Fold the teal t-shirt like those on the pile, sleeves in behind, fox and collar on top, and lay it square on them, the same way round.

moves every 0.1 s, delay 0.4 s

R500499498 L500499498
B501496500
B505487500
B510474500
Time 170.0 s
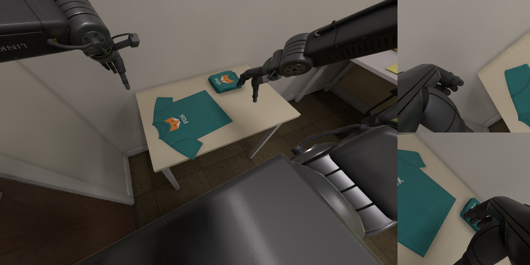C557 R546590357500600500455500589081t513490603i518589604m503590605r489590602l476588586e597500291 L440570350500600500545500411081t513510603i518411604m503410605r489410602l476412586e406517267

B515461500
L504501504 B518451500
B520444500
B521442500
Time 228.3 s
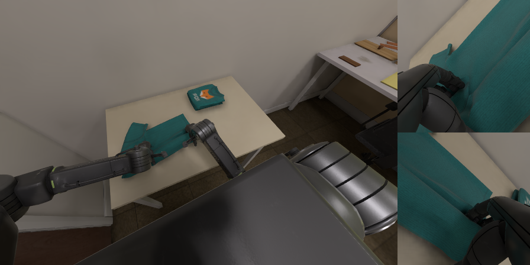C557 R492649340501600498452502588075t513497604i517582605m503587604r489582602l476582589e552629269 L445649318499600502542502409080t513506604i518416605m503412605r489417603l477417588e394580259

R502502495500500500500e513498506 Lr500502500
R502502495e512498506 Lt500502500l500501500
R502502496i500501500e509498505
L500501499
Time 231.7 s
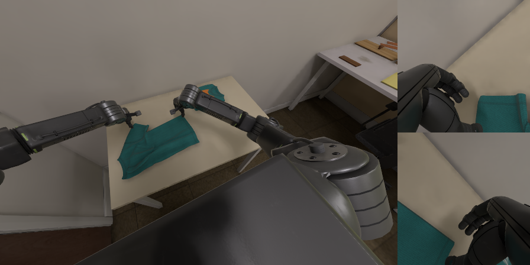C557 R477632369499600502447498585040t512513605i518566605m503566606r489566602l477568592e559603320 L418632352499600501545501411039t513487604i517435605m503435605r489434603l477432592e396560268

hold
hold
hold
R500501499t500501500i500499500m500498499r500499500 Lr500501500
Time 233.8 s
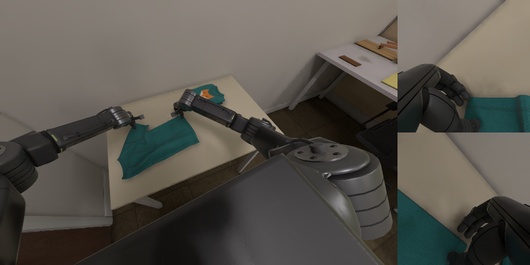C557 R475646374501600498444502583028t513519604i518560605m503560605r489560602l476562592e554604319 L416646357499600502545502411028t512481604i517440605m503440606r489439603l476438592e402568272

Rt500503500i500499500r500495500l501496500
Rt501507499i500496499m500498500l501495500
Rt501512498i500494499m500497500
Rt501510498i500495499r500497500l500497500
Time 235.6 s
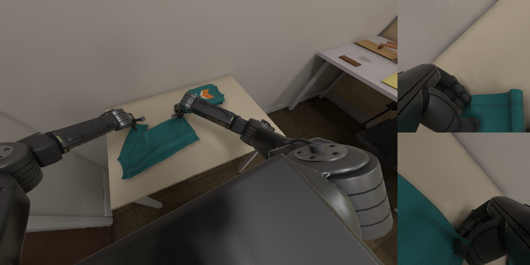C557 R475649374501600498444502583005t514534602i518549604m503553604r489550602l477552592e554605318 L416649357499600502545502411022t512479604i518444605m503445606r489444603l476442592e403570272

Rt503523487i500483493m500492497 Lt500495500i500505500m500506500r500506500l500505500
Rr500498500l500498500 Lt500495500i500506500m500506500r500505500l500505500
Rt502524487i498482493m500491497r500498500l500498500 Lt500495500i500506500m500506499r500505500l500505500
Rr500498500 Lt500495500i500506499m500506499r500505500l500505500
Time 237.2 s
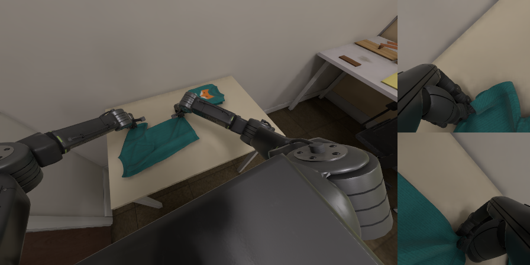C557 R475649374501600498445502583000t510539602i518546605m503548606r489541602l476543592e554605318 L416649357499600502545502411000t512458603i518462604m504462605r489461602l477461592e403570272

R501496499501501500500 L500495499
R503491500 L500489498
R504484500502502501500 L499482498
R505480500 L499476497501500501500
R506477499502502502500 L499471497
R507475498502502501500 L500468496502500501500
R508473497503504502500e510493504 L500463497502501501500t506472482e490479495
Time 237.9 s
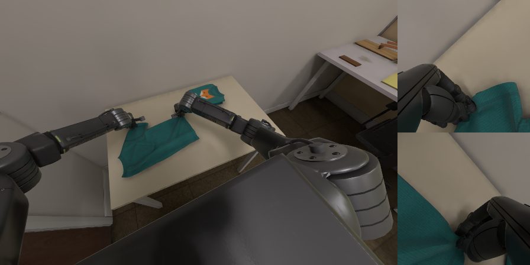C557 R475648374501600499445502584000t511539602i518546605m503548606r489540602l476542592e554605318 L416647357499600502545502411000t512458603i518461604m503462605r489461602l477461592e402569272

R510471496504505502500 L500459496503501501500e488476492
R511469494504507502500 L500454495503502501500t501506502i500497501m500496500r500496500l500496500e488473492
R513468492504508502500 L500451494503502501500
R514467489505508502500 L501448493503503502500t500506501i500498501
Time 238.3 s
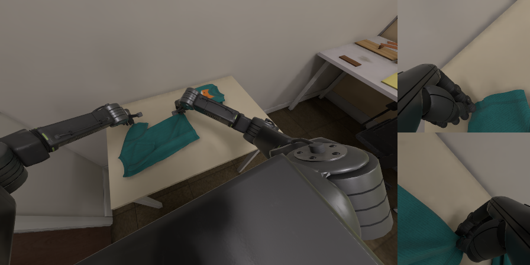C557 R477641374499600501447499585000t511539602i518546605m503548606r489540602l476542592e557604319 L416639356498600503545503411000t512457603i518461604m503463605r489462602l477461592e400565270

R514466487505508502500e516492502 L501447492504503502500t500503500
R514465485505506503500e520484507 L504447488504502502500t500503500i501500500
R514464482505504503500t506526484e524475512 L507448482505501502500m499498501
R514464479505502503500e527469514 L513450473505501502500t499502500
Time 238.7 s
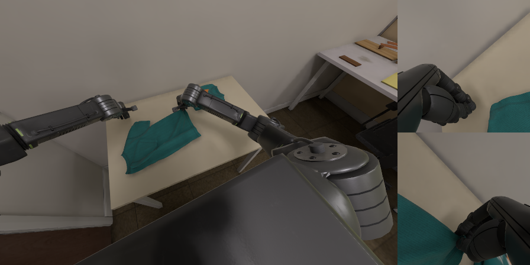C557 R480632373497600505453494588000t511539602i518546605m503548606r489540602l476542592e561603319 L415625355497600506543507410000t512459603i519458605m503460605r489458602l477457592e396558268

R514464476505501502500e529461516 L517452464505501502500
R514464474505500502500e529451519 L520453458505500502500t499502500
R514464474505500502500e528442520 L521454455505500502500i501499500
R514464475505500502500e525437519 L520455457505500502500
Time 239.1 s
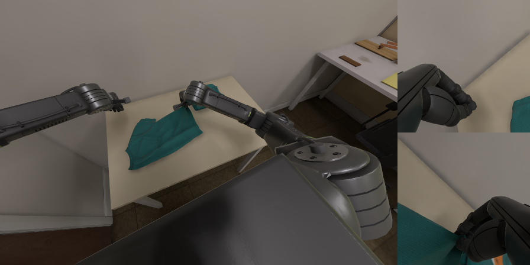C557 R484621368495599511459488590000t511539602i518546605m503548606r489540602l476542592e567599321 L417610352495599511541512410000t512460602i519459605m503460604r489458602l477457592e391550263

R513464477504500502500e521438515 L518457461505500503500t498502499e495472480
R512463480505500502500e517440512 L515458467505500503500t498501499e499464482
R511463482505500502500e513443508 L514460471505500503500i501497501e504457484
R509464483505500503500e511446505 L512462474505500502500e506455483
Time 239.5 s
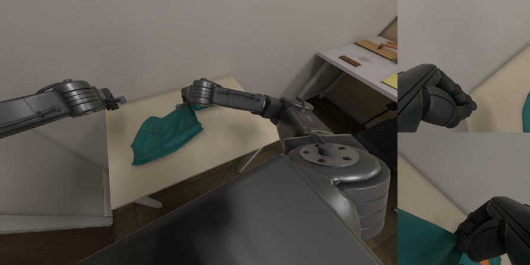C557 R488611361492598518460481590000t511539602i518546605m503549606r489540602l476542592e575586326 L422595341492598517541519411000t511460602i520460605m503460604r489458602l477457592e387542256

R508465485505500503500e509449503 L511464476505500502500t498501500e508458484
R507467486505500502500e507454500 L509466479505500502500i501497501e508461483
R507469488505500502500e505459499 L508468482505500502500t497502500e510465485
R506472489504500502500e504464498 L507472485504500502500i501498501m499497502e511467485
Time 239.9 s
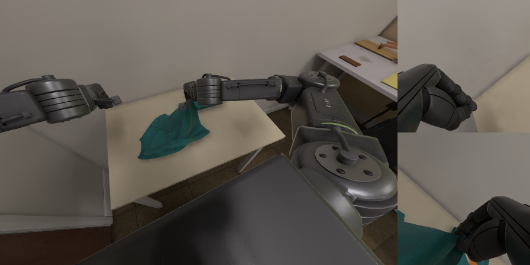C557 R492599356490597524460474588000t511539602i518546605m503549606r489540602l476542592e581568330 L427582331489597523540526412000t511460601i520460605m503461604r489458602l477457592e386533249

R505475491503500502500e503469497 L506476487504500502500e511470487
R503482494502500501500 L504483490t497502500e509478490
Le506488495
hold
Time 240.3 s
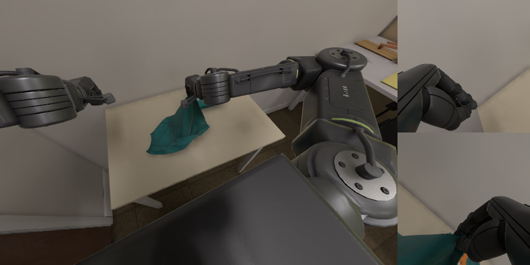C557 R494590352487595529461468587000t511539602i518546606m503549606r489540602l476542592e584554331 L430572325487595529539531413000t512460601i521458606m503461604r489458602l477457592e388521244

R500498499 Lt497501500m500499500
hold
hold
hold
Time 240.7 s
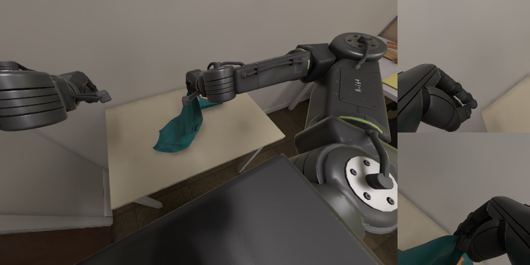C557 R494585351486594531462466586000t511539602i518546606m503549606r489540602l476542592e585546330 L431567323486594531539534414000t511461600i521457606m502459605r489458602l477457592e390513241

Li500501500
Lt497501501
L500499498i499501500
hold
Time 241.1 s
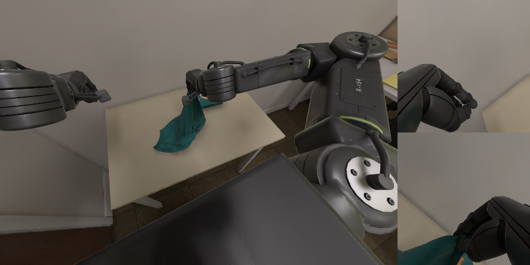C557 R495584350486594531462466586000t511539602i518546606m503549606r489540602l476542592e585546330 L431567323486594531539534414000t511461600i521457606m502459605r489458602l477457592e391513240

Lt497501500
hold
Lt497501500
Li499501499
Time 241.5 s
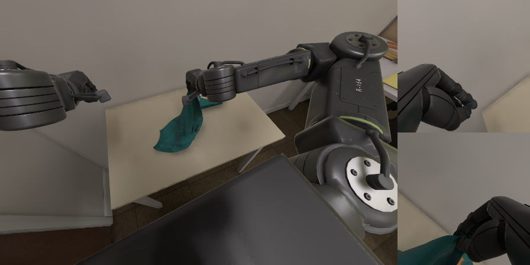C557 R494584351486594531462466586000t511539602i518546606m503549606r489540602l476542592e585546330 L431567323486594531538534414000t511461601i521458606m502459605r489458602l477457592e391513240

Lm501500500
Li499501500
hold
Lm500501500
Li500502499
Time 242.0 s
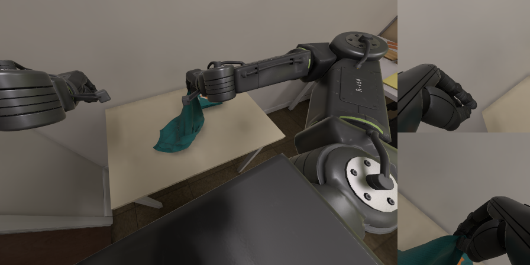C557 R494584351486594531462466586000t511539602i518546606m503549606r489540602l476542592e585546330 L431567322486594531538534414000t511460601i520458606m502459605r489458602l477457592e391513240

hold
L500500499
L502505502499501500500t497504501i500499501m500497500r500497500l500497500
L504512505498502500500t497513502i500491502m499491501r500490500l499490500
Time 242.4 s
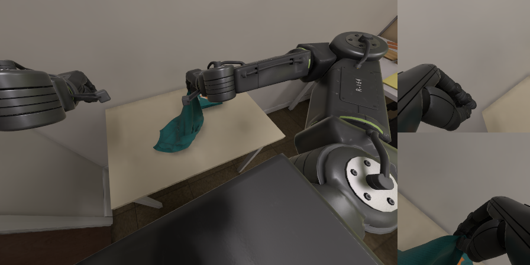C557 R494584351486594531462466586000t511539602i518546606m503549606r489540602l476542592e585546330 L431567322486594531538534414000t511461601i520457606m503458605r489458602l477457592e391513240

L506520509497504499500t496520502i500486502m499487501r500486500l500487500
L508526512497506499500t499518501i500487500m500489500r501491500l500489500
L509530515497507499500i500490499m501490499r500492500l500493500
L509533516496508499500t502504501i498495499l501495500e503514523
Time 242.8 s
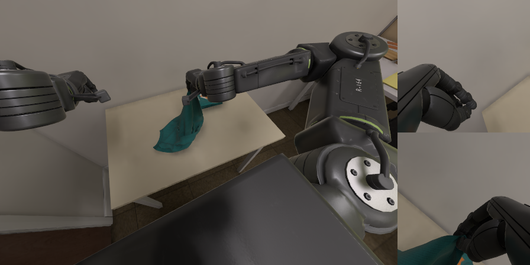C557 R494584351486594531462466586000t511539602i518546606m503549606r489540602l476542592e585546330 L431567322486594531538534414000t511461601i520458605m503459605r489457602l477456592e391513240

L511536517496508499500t502501501e504516525
L512539517495509498500e505518526
L513542518495509498500t502499500e506521527
L514544518495510498500e506523527
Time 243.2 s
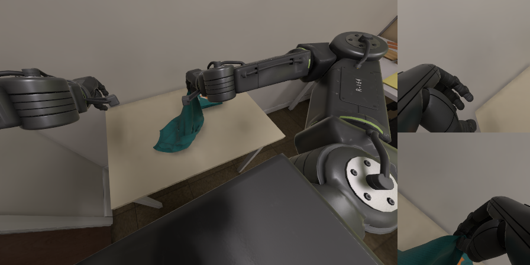C557 R494584351486594531462466586000t511539602i518546606m503549606r489540602l476542592e585546330 L433574326488595529534531411024t509480603i520443606m502445606r490444602l476443592e391516245

L515545519495510498500e508525528
L516546519495511498500e509526528
L516547518495511498500t501499501e511526528
L517548518495511499500i499500499e512528528
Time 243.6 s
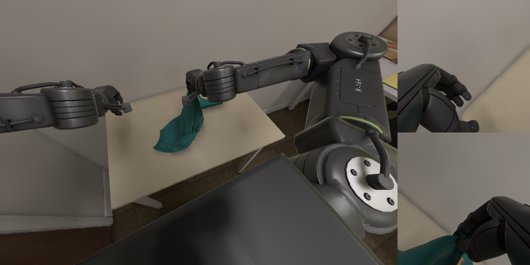C557 R494584350486594531462466586000t511539602i518546606m503549606r489540602l476542592e585546330 L436586332492597524527526407028t511481604i518441606m503441605r489441602l477440592e392521253

L519548518495511499500e515529529
L521548519495511500500
L522547519494511500500
L523546518494511500500
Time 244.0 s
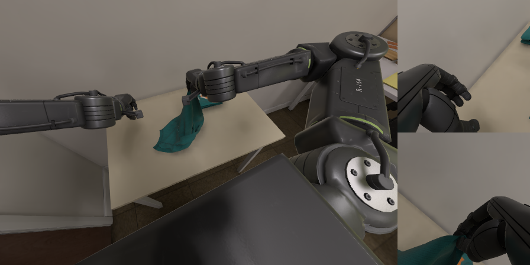C557 R495584350486594531462466586000t511539602i518546606m503549606r489540602l476542592e585546330 L441600338496598519517520403027t512481604i518441606m503441605r489441602l477440592e395528262

L522544517495511500500
L521543516495511499500e523527523
L518541514496510500500e520531519
L515540511496509500500e515535514
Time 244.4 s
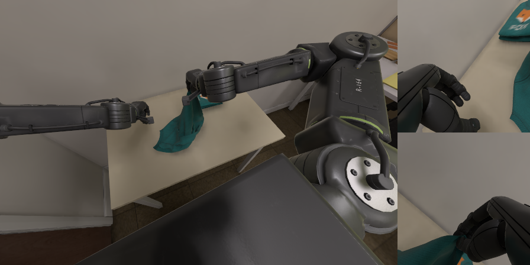C557 R495584350486594531462466586000t511539602i518546606m503549606r489540602l476542592e585546330 L447615343498599513506514401026t512480605i517441605m503441605r489441602l477440592e400536270

L511538507496508500500e509542508
L507536505497507500500e505543503
L505533503e502541499
L503529501e503535498
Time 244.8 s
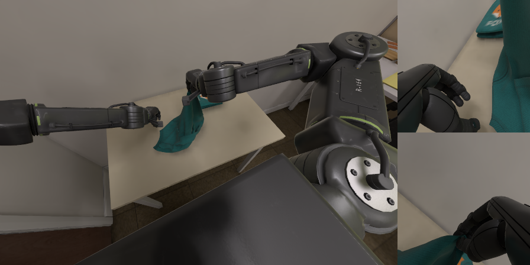C557 R495584350486594531462466586000t511539602i518546606m503549606r489540602l476542592e585546330 L454628349500600507494507400026t512480605i517441605m503441605r489441602l477440592e406545278

L502522499
hold
hold
hold
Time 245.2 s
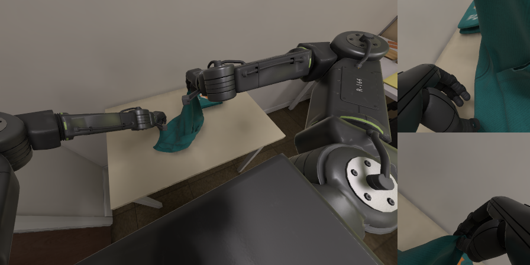C557 R495584350486594531462466586000t511539602i518546606m503549606r489540602l476542592e585545330 L457639351500600503486503401026t512480605i517441605m503441605r489441602l477440592e409556280

L499500499
hold
hold
L500501499
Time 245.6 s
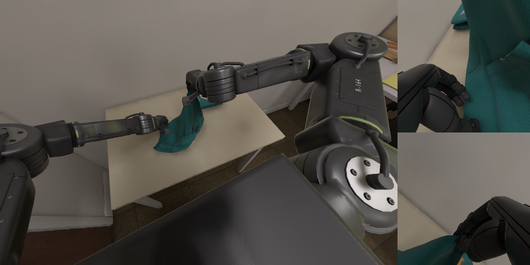C557 R495585350486594531462466586000t511539602i518546606m503549606r489540602l476542592e585546330 L457646351500600503486503401026t512480605i517441605m503441605r489441602l477440592e409563279

L500503499e500508499
L500506499e500512498
L500508499e500515497
L500508499e501513498
R499499499 L499507499
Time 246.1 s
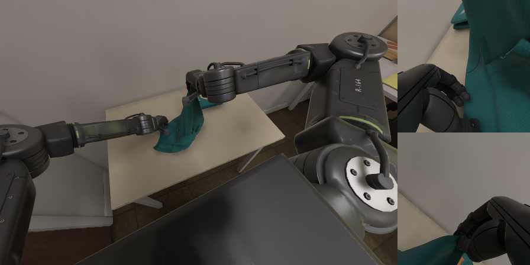C557 R495585350486594531462466586000t511539602i518546606m503549606r489540602l476542592e585546330 L457646351500600503486503401026t512480605i517441605m503441605r489441602l477440592e409564279

R497502504e497495501 L495505499500499500500
R495505509499500499500e494493503 L489502499500497500500
R492509515498499499500e492492503 L482502498500495500500
R490511518497499498500e491497505 L478501498500494500500
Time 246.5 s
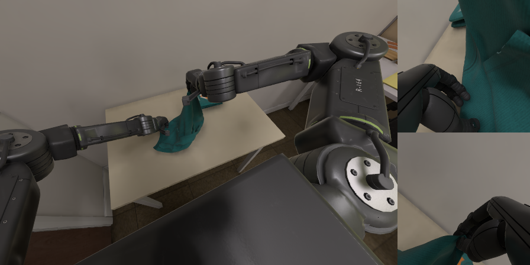C557 R495584350486594531462466586000t511539602i518546606m503549606r489540602l476542592e585546330 L457648351500600503486503401026t512480605i517441605m503441605r489441602l477440592e409567278

R489513521497499498500e490501506 L475501498500493500500
R489513522496499498500e489502506 L473501497500493500500
R488515524496499498500 L472501497500493500500t499502500
R488516525496499498500 L470501496500492500500
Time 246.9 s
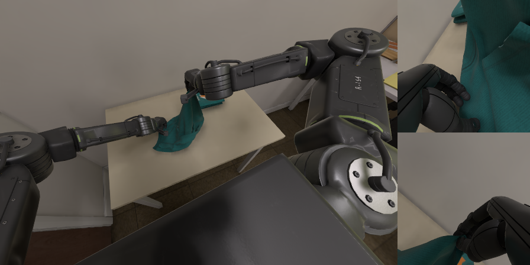C557 R493586354487595530461467586000t511539602i518546606m503549606r489540602l476542592e583544330 L454649351500600503489503401026t513480605i517441605m503441605r489441602l477440592e408568278

R487517526496499498500 L469501496500492500500
R487518526496499498500 L467501495500491500500m501500500
R486519526496499498500 L467500494500491500500
R486520526496498498500 L466500493501490500500
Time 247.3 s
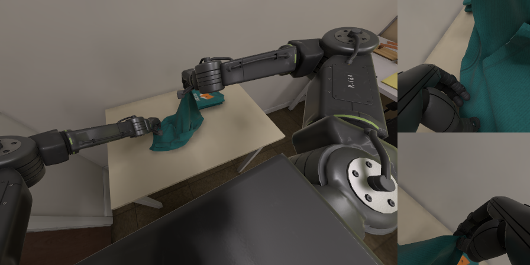C557 R490590359488596526459472587000t511539602i518546606m503549606r489540602l476542592e580544332 L447649351500600503495503400025t513479604i517441605m503441605r489441602l477440592e405568275

R486521526495498498500 L466500492501490500500
R486522526495499498500 L466501491500490500500e487498487
R485523526496499499500 L465501489500490500500e487498487
R484524526497500499500 L464501487500490500500e487496487
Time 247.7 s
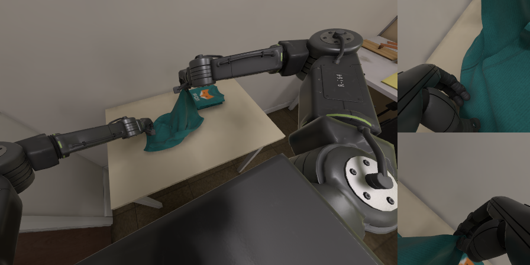C557 R486596369491597521458477588000t511539602i518546606m503549606r489540602l476542592e576546334 L437649349500600503505503400026t513480604i517441605m504441605r489441602l477440592e401568272

R481524526498500499500 L463501486500490500500t498501500e486498484
R479525525498500499500 L461500485500489500500
R477526523498500499500 L461500485500489501500
R476527521498500499500 L462500484500489501500
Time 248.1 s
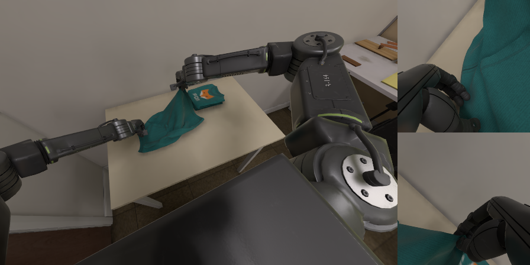C557 R481603377492599515456483588000t511539602i518546606m503549606r489540602l476542592e570548337 L427649347500600503515503401026t513480604i517441605m504441605r489441602l477440592e397567267

R478526518 L465500485500490500500
R480526515499500499500 L468501486500490500500
R485525511499500499500 L475501489500490500500t500501501
R489525508498500499500 L481500490500491500500
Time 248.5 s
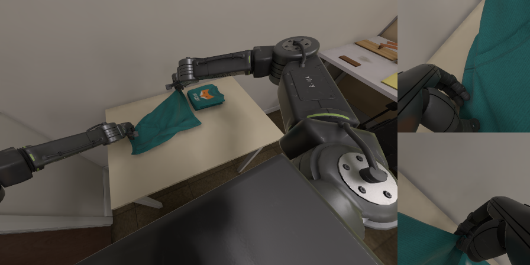C557 R475612384494599512456486589000t511539602i518546606m503549606r489540602l476542592e561551339 L416649343499600503526503404027t512480604i517441605m504441605r489441602l477440592e392567262

R495525502498500499500 L487500491500493500500
R500523497 L493501490e497499496
R504522490499500499500 L498501487
R508521485499500499500 L502501482500499501500
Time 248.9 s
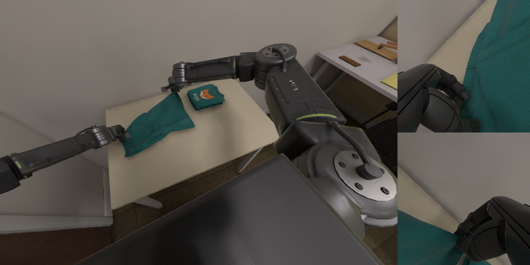C557 R469620389495599510455489589000t511539602i518546606m503549606r489540602l476542592e552556340 L406649339499600503536503407026t513480605i517441605m504441605r489441602l477440592e389567257

R511520480498500499500 L506501478t498502500
R513520477e512508498 L508501475
R515518474e514506498 L510501474500499500500t499503500
R517517472498500499500 L511501474
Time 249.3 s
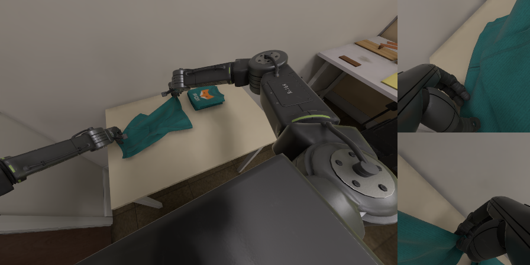C557 R469626389496600509455491589000t511539602i518546606m503549606r489540602l476542592e549560340 L404649337499600503541503409026t513479605i517441605m504441605r489441602l477440592e387567254

R517516471 L511501474
R518515471 L512501475t500504500
R517513472 L511501476
R517512475499500500500 L511501478
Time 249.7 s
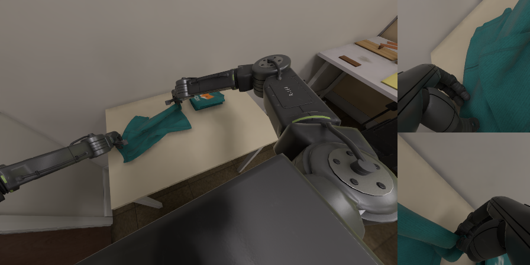C557 R473633382497600507455492589000t511539602i518546606m503549606r489540602l476542592e553562339 L406649329498600503541503409025t512479604i517441605m504441605r489441602l477440592e385567250

R512507482 L508500484
R507504489
Lt501498500i500501500m500501500r500504500l500504500
R501500498499500499500 Lt501492499i500503500m500502500r500505500l500505500
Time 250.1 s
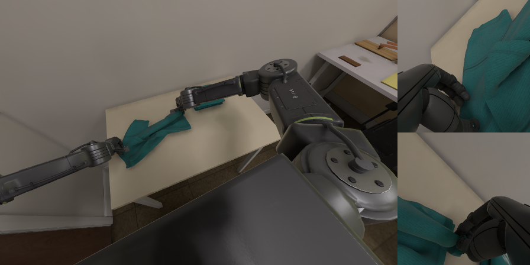C557 R478638374497600506455494589000t511539602i518546606m503549606r489540602l476542592e558565339 L409649322498600503542503409027t512480604i517441605m504441605r489441602l477440592e383568245

Lt501488497i500506499m500503499
Lt501490498m500503499r500503500
Lt500497500i500503500r500503500l500502500
Lt500502501i500500501m500501500l500502500
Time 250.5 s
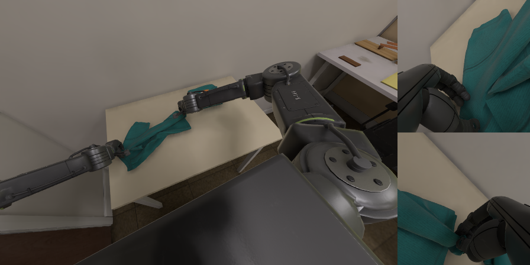C557 R481639370497600505455494589000t511539602i518546606m503549606r489540602l476542592e561566338 L411649319499600503542503409026t512480604i517441605m504442605r489443602l477442592e382568243

Lt499504501r500502500l500503500
Lm500501501r500502500
L500500499t500502501l500502500
Lt500502501
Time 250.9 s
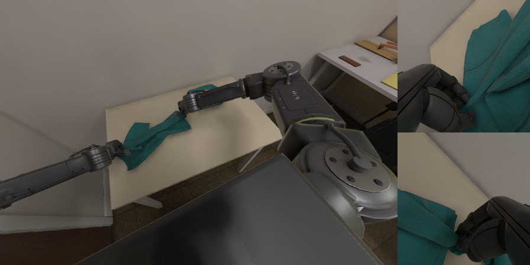C557 R481639370498600504455495589000t511539602i518546606m503549606r489540602l476542592e561566338 L411649319499600503542503409012t513470603i517446605m504445604r489447602l477445592e382568243

Lr500501500
Lr500501500l500501500
L500498499i500499500
L500494499t500505500i500495500m500496500r500494500l499494500e500495503
L501489500t500511500i500489500m500490500r500489500l500489501
L501485500t500513500i500488500m500488500r501486500l499485500
L501483501l500487499
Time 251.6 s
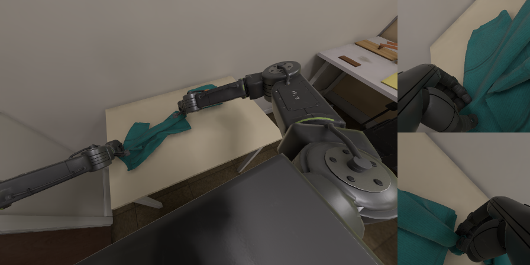C557 R481639370498600504455495589000t511539602i518546606m503549606r489540602l476542592e561566338 L411649319499600503542503409016t513475604i517446605m504446605r489450602l477448592e382568243

L501482502r500492500
L501482505
L502482512l501499500
L504482521501500500500
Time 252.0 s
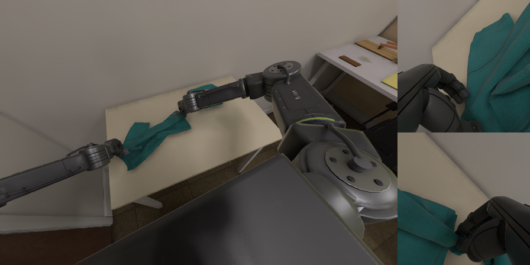C557 R481639370498600504455495589000t511539602i518546606m503549606r489540602l476542592e561566338 L411646319499600503542503409038t513486604i517435605m504435605r490438602l476436593e382566243

L505483532
L507484539e514492532
L507487544
L508490546501500501500
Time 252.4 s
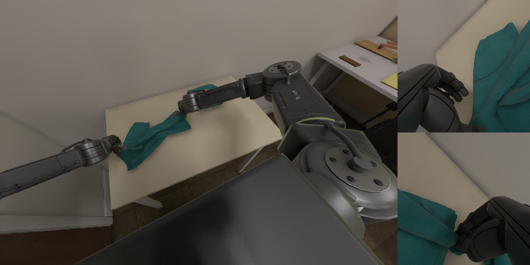C557 R481639370498600504455495589000t511539602i518546606m503549606r489540602l476542592e561566338 L411641322499600503542503409043t513489604i517433605m504433605r489432602l477430592e381563243

L509496545
L510501544
L510507542
L509511538
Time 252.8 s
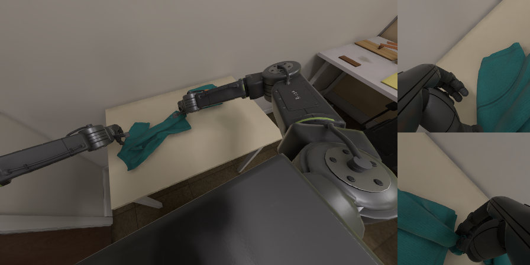C557 R481639370498600504455495589000t511539602i518546606m503549606r489540602l476542592e561566338 L412637332499600503542503409043t513489604i517433605m504433605r489432602l477430592e385561251

L508514532
L506515525e522511521
L504515515e517510516
L503515507
